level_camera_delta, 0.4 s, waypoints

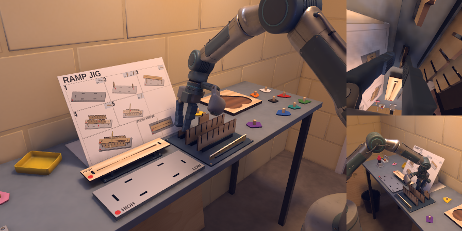R 50 467 901, -21 96 -20, 67 -1 -74, 22. Camera 505, 1 42 91, 100 -1 0

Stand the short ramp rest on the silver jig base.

R499506501500500500500
